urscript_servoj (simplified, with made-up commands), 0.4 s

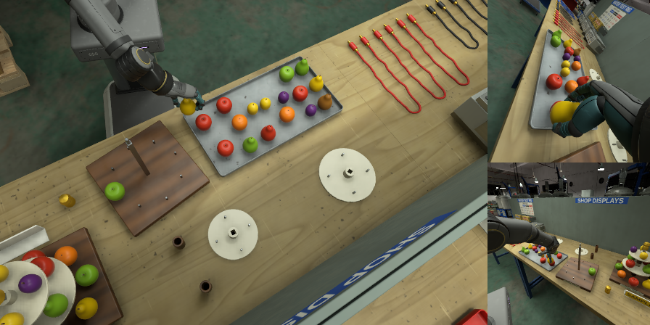R joints 13 32 37 101 23 35 -78, 468 231 97, 0 1 -100, 23 97 1, 41, tips 13 12 104, 17 65 105, 3 65 105. Torso joints 532. Base. Camera 995 228 909, -36 14 -92, 22 97 6
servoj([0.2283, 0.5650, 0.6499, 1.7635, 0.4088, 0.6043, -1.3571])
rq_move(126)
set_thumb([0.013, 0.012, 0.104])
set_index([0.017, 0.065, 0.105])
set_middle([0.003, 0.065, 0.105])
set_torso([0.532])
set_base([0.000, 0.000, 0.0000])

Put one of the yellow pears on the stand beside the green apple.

servoj([0.4865, 0.5726, 0.6134, 1.7503, 0.4445, 0.6881, -1.5011])
rq_move(174)
set_thumb([0.013, 0.024, 0.102])
set_index([0.017, 0.057, 0.104])
set_middle([0.004, 0.060, 0.105])
set_base([0.000, 0.000, -0.0001])
